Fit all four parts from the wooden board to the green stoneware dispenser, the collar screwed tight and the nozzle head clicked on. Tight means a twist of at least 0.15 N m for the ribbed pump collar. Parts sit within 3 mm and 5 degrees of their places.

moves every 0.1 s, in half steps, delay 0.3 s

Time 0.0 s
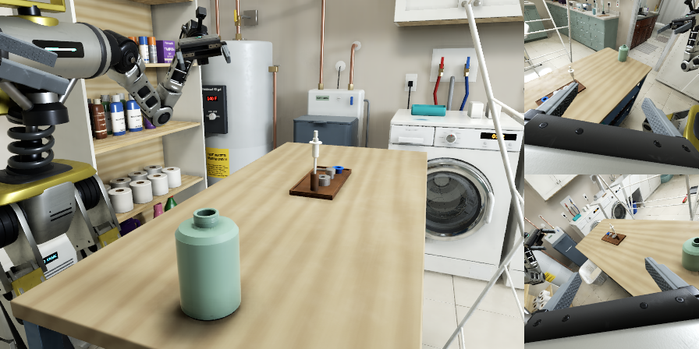C518 R436507387573538557550529418110e370554361 L469505509525540412403514479110e418542571

hold
R504506498500502500500 L505506499501496503500
R508516491498506499500 L515516497502492504493
R515532481494510499500 L531530495503484506500
R525548473492516498500 L544544491503476511495
R532564465490520497500 L554552490505470512500
R535574458489524496500 L558556492505468512495
R538580453489526496500 L558558492504466514500
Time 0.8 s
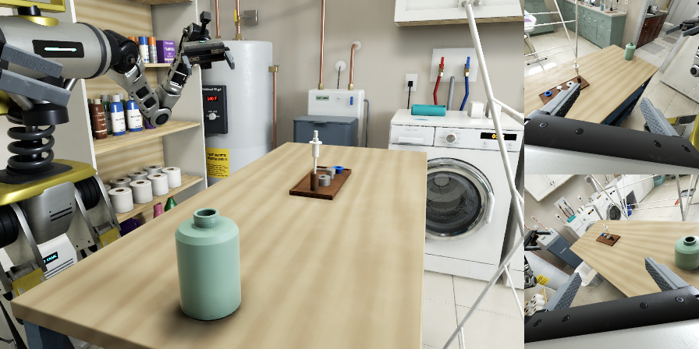C518 R438512384576539552545526415110e368556364 L474510508531543415405510471098e416543570

R540582454489528496500 L558558492505466515495
R540582454488528498500e480528567 L559554490505466515500
R539582451486528497500e486524565 L561554491505466515495
R539582451487528495500e488520562 L562550489506466513500
R538582453489528496500e494516559 L562548489506466513495
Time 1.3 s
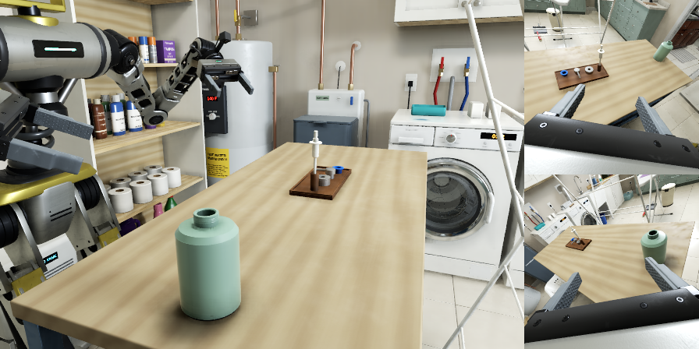C518 R448534372587540529525515404110e360565379 L490525505548552429417500444088e414542571

R536574456489526496500e502512552 L563544490504466514500
R536562465490524497500e511510545 L566542489504466514495
R532544477492518498500e515508534 L566538489505468515500
R526526487494512499500 L563534490505470515500
R518514497 L562530492505470512495
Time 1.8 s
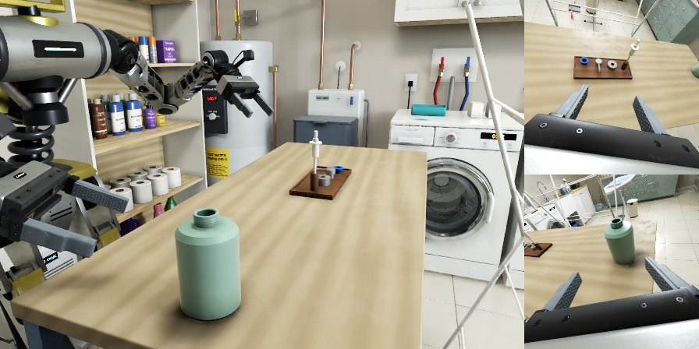C518 R459555359592538502501503400110e358570395 L507539502560562449439494421073e424534575

L560526495504470509500e565506463
R503500499501502498500 L559524494503470511494e560542444
L562524489504470514500e563550430
R500500500500500500500 L568524486506470513495
L571522485506468513500
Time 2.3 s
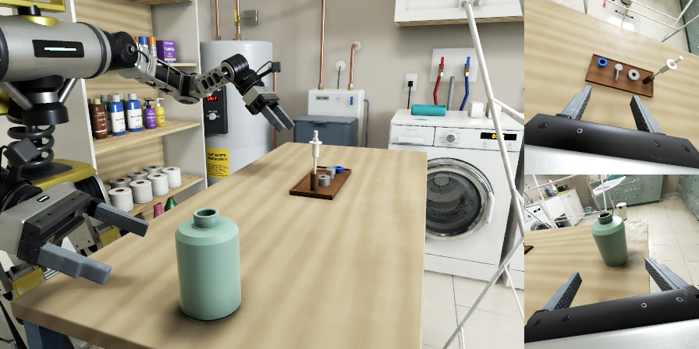C518 R464560357592538493493500400110e361571400 L524548499563572470465492407062e444526572

L570522487505466515495
L570522487504466514500
L570524487505468512496
L564528488506468513500e551482423
L554532490505468515500e547466435
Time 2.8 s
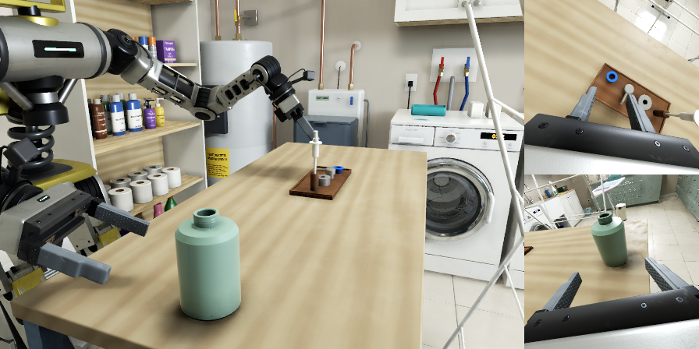C518 R464560357593537493493500400110e362571401 L543554495558581492495494400052e462536550

L532530496504474509500e532470461
L513528501501482505500e516480484
L502520504
hold
L499502502500500500500
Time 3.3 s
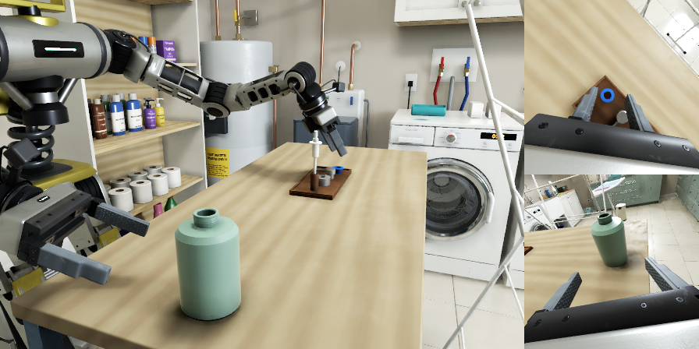C518 R464561357593537493493500400110e361571401 L556562492548587511522500403048e474530531

hold
hold
R510504499 L500506500
R523506497500500500496 L500512500500500500503
R542510494 L499520502
R557514493 L499524502500500500495
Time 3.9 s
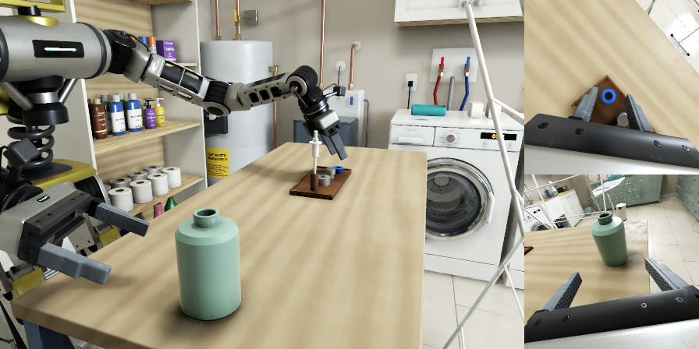C518 R464561357593537493493500400110e361571401 L556564493547587512524500403048e475530530

R568518493 L501524503
R571518492500500500495 L499524502
R568518493 L499522502
R564516493 L499516502500500500495
R551512495e544492500 L500508500
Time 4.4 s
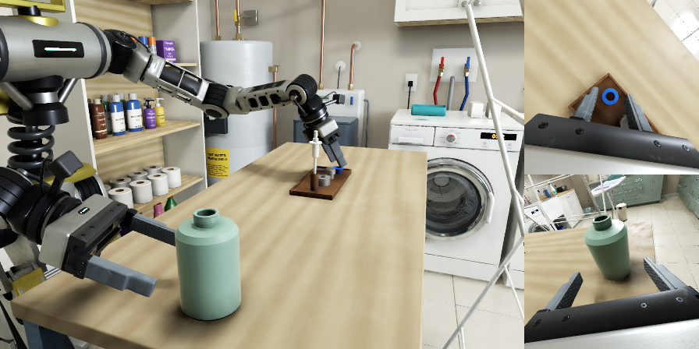C518 R478564355593537493493500400101e371571398 L556570493547587512525500403046e474531531

R534508497
R515504497
R503502499500502500503
hold
R500500500500500500460 L500500500500500500460
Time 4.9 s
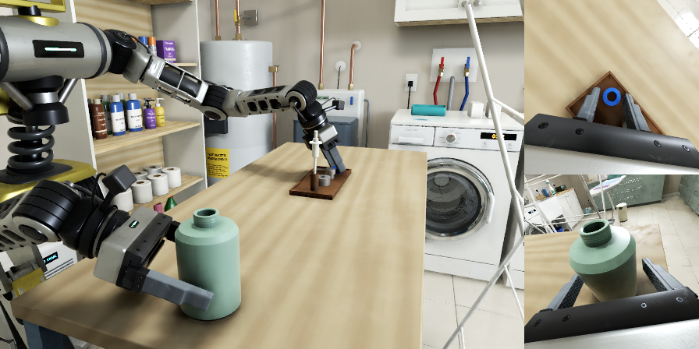C518 R492568353593537493493500400101e384568396 L556573493547587512524500403041e473533531

R500500500500500500460
R500500500500500500460
R500500500500500500460
R500500500500500500490
R500500500500500500490
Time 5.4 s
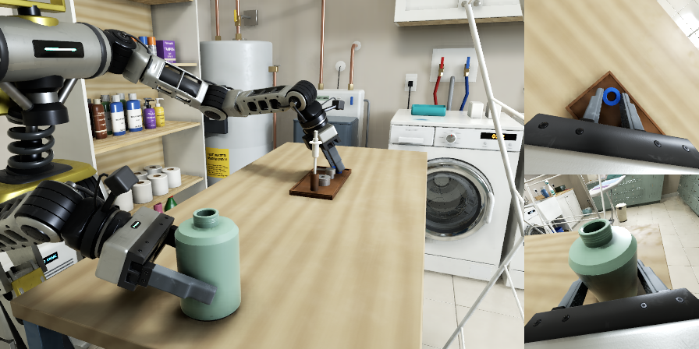C518 R492568353593537493492500400076e384568396 L556573493547587512525500403029e473533531

R500500500500500500490
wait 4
R500486500500496500500 L500488500500504500500
R500472504500492500500 L500472500500508500500
R506452522499486497500 L501452498500516500500
R511446545498482499500 L499436497500522500500
R517462574500478500500 L498424496499526502500
R522484595501476498500e513500521 L497416494499530502500
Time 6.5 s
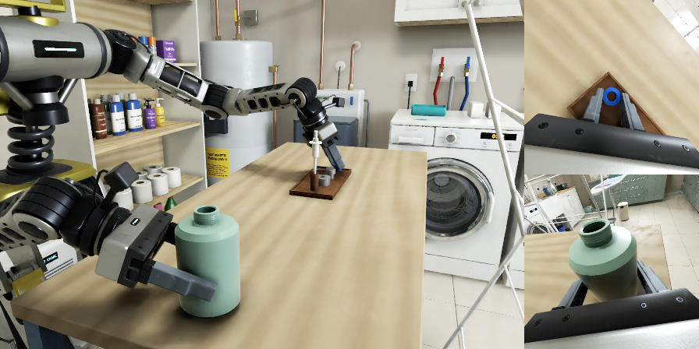C518 R492566354592538496495500400076e384568394 L556570493548587510522500402029e473532532

R525496606501476498500 L492418486500532500500
R525498609500476500500 L484426479500532500500
R525498606500476500500 L476436470500534500500
R523498605501476498500e519498527 L469444462500534500500
R523498605501476498500e522498531 L460454454500532500500
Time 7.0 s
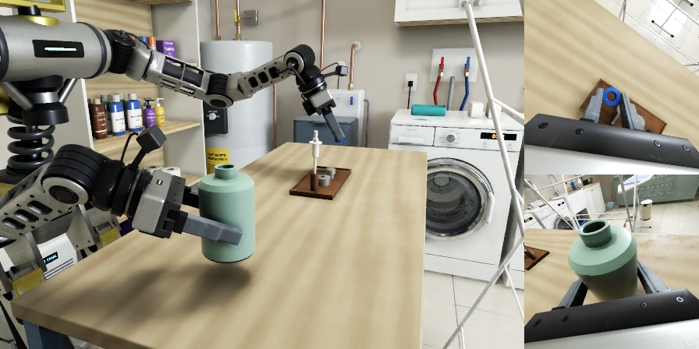C518 R497559375591538514516500401076e388567396 L555550491549587498496500400029e475524536

R524498608500476500500e524496527 L455462446500532500500
R523498605500476500500e525492526 L447474440499534502500
R523498605501478498500 L440482431499534502500
R523498605501478498500 L435486428500532500500
R522500602500476500500 L434488426500532500500
